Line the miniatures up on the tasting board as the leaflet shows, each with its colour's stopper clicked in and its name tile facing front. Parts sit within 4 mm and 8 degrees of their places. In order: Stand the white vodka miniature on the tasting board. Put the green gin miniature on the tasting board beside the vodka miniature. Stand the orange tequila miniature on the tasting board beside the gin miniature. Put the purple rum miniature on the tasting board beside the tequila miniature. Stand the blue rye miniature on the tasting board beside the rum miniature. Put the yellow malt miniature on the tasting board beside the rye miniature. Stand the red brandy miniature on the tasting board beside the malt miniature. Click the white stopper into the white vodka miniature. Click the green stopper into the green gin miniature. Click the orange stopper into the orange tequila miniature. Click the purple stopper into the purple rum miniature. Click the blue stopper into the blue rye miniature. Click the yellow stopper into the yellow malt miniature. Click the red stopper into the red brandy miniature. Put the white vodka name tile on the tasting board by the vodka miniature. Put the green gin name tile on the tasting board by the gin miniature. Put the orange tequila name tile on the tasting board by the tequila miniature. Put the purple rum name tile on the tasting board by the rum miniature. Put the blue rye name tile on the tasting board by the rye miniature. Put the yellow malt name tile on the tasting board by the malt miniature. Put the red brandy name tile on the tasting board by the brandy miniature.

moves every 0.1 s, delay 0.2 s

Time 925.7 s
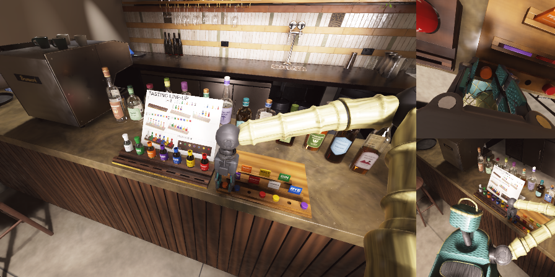C536 R517642370501600499595499468028e629548349 E484536

hold
R500500500
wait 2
R499491500
R498480500
R493465503
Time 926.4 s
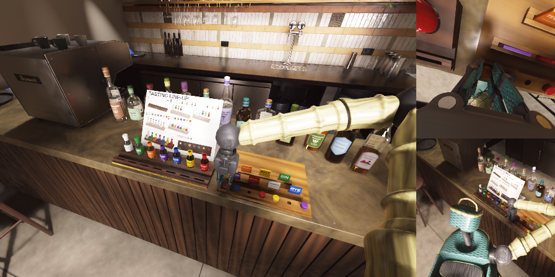C536 R517640370501600499595499468021e629547348 E484536

R485457507
R471461514
R459472520
R453482525e453488525
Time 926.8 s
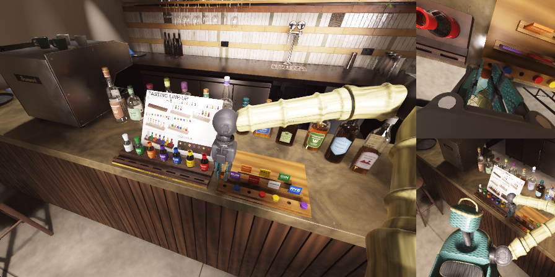C536 R508624375501600499595499468021e624539350 E484536

R451489525
R451491525
R450490525
R450491525
